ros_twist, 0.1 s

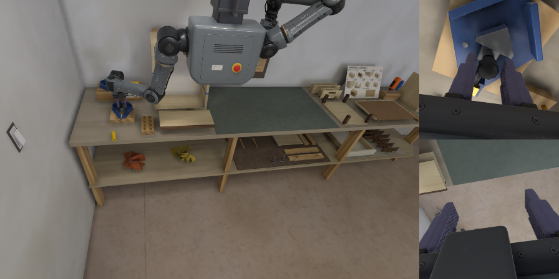R 270 -351 582, 0 0 -100, 0 -100 0, 94. L 349 535 97, 0 0 -100, 27 -96 0, 35. Base. Camera -1044 349 1043, 70 -24 -67, -22 -97 12

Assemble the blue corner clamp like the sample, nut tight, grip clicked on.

right_twist: {linear: {x: 0.000, y: 0.000, z: 0.000}, angular: {x: 0.00, y: 0.00, z: 0.00}}
right_gripper: {position: 0.094}
left_twist: {linear: {x: -0.006, y: 0.006, z: -0.002}, angular: {x: -0.01, y: 0.00, z: 2.20}}
left_gripper: {position: 0.035}
cmd_vel: {linear: {x: 0.000, y: 0.000}, angular: {z: 0.00}}
